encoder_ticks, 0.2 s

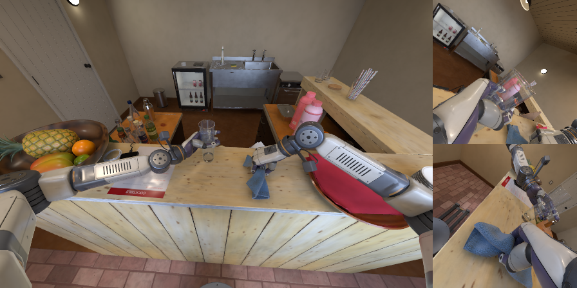R joints 57 52 -55 112 94 -72 -33, 467 -148 1129, 0 0 -100, 12 99 0, 0, tips 15 37 123, 17 57 124, 7 45 63, -10 43 56, -22 42 51. L joints 66 50 -87 110 131 13 27, 563 16 1210, 5 -100 -7, -100 -5 0, 27, tips 16 -32 123, 21 -95 127, 4 -54 124, -12 -73 122, -28 -76 109. Torso joints 865. Base. Head 2 42. Camera 134 3 1583, 74 3 -67, 4 -100 0
2691,2645,1423,3321,3112,1225,1677,0,15,37,123,17,57,124,7,45,63,-10,43,56,-22,42,51,2793,2619,1053,3305,3541,2201,2358,27,16,-32,123,21,-95,127,4,-54,124,-12,-73,122,-28,-76,109,865,0,0,2048,2072,2528

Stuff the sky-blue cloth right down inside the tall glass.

2729,2638,1438,3331,3120,1200,1735,0,17,52,117,19,41,118,6,45,63,-10,43,56,-21,42,51,2795,2619,1051,3305,3543,2202,2357,12,17,-46,119,21,-92,128,4,-51,123,-12,-73,122,-28,-76,109,865,0,0,2048,2071,2528
